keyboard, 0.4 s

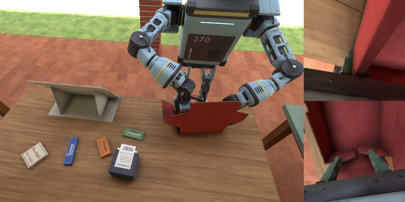R 159 777 517, 0 100 -1, 14 -1 -99, 69. L 393 844 560, -1 95 32, -100 0 -2, 10. Base. Camera 867, 0 79 62, 100 0 0

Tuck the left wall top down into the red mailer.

R> z2 L> f5 s1 z3
